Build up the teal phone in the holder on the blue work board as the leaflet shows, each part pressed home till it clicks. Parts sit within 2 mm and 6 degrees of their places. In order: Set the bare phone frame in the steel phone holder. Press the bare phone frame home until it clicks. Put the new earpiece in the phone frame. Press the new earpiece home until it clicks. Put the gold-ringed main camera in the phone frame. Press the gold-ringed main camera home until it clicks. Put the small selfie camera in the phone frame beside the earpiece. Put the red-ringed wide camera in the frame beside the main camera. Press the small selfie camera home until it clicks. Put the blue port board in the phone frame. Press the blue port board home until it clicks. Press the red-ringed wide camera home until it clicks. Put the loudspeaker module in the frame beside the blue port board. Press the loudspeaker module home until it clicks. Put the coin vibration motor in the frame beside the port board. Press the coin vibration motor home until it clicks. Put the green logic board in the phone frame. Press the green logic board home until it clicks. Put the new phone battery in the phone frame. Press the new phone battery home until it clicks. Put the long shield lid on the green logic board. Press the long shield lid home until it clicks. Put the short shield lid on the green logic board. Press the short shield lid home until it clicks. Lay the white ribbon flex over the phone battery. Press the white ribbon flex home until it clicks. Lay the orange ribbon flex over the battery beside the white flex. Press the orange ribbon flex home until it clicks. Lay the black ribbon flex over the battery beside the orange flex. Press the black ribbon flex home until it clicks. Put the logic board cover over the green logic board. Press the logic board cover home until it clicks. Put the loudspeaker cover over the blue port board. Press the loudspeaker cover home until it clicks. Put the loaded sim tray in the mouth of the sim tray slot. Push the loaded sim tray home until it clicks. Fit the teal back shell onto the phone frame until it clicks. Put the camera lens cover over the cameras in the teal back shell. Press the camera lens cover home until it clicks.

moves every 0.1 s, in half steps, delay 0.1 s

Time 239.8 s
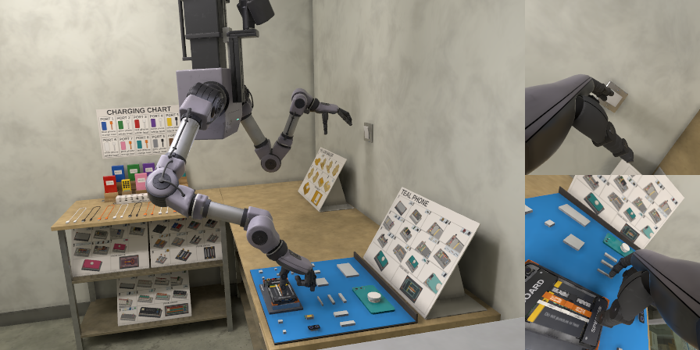C513 R521652528500600500600500509047t515505624i524588625m505544574r489540566l473538559e424574546 L583556723538591518408535516096t515512623i526395624m505394625r484394622l460398603e505591726

R495516502
R492516503
R490520503
R490520504
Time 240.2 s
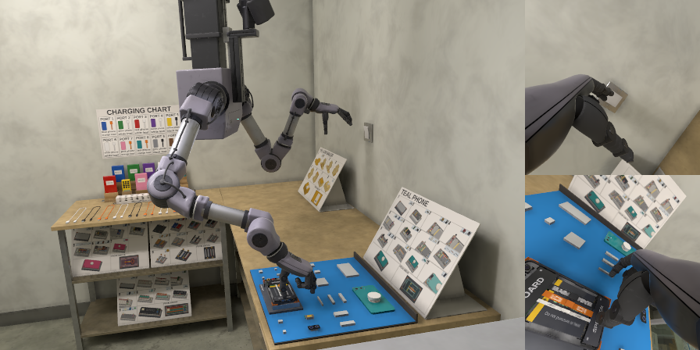C513 R521653528500600500600500509047t514504624i524588625m505544574r489540566l473538559e424575547 L583556723538591518408535516096t515512623i526395624m505394625r484394622l460398603e505591726

Rt501501501
hold
hold
R490508503
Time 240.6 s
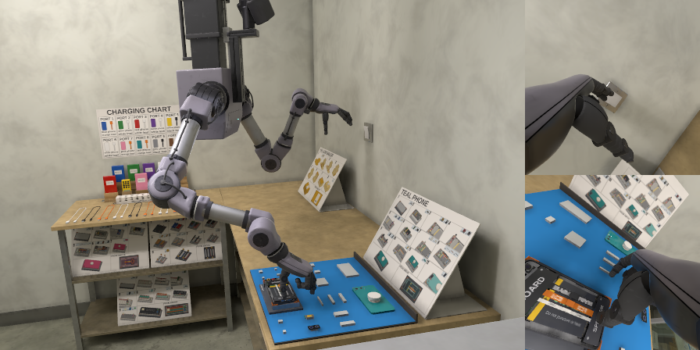C513 R521653528498600499600502509047t514505624i524588625m505544574r489540566l473538559e425576547 L583556723538591518408535516096t515512623i526395624m505394625r484394622l460398603e505591726

R490500503
R492494503t502498500
R497488503
R502484501t500499500
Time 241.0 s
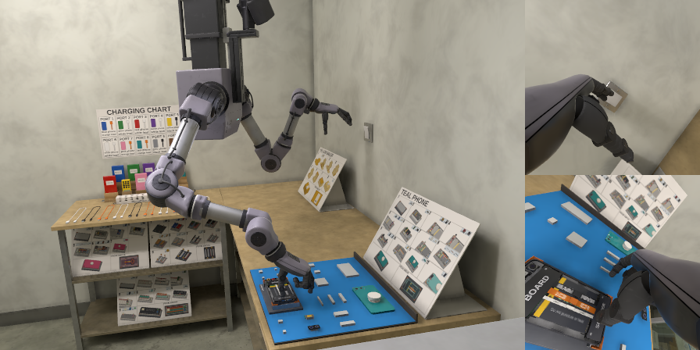C513 R519652529500600500600500509047t516504625i524588625m505544574r489540566l473538559e423574545 L583556723538591518408535516096t515512623i526395624m505394625r484394622l460398603e506591726

R501484498
R500488500
R500492500
hold
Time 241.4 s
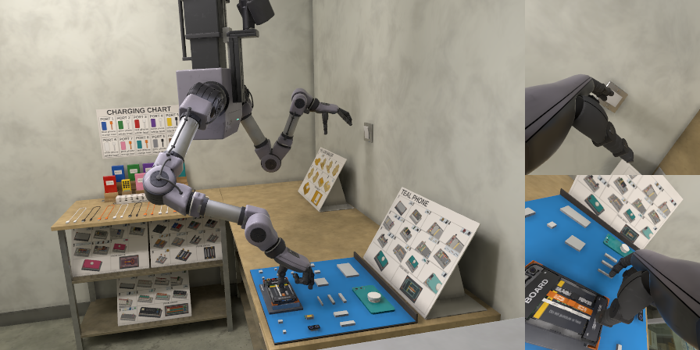C513 R519650529500600500600500509047t515504625i524588625m505544574r489540566l473538559e422571544 L583556723538591518408535516096t515512623i526395624m505394625r484394622l460398603e506591726

R500498500
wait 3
Rt499498500i500502501
Rt500493500i501508501
Rt500488500i501512500
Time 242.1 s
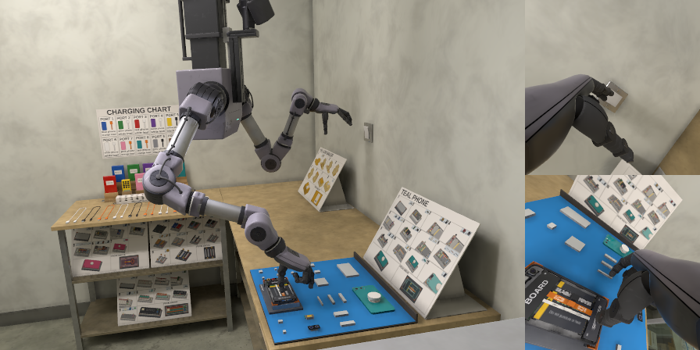C513 R519649529500600500600500509052t515502625i525592626m505544574r489540566l473538559e422571543 L583556723538591518408535516096t515512623i526395624m505394625r484394622l460398603e505591726

Rt500487498i501512498
Rt500491498
Ri500504499
hold
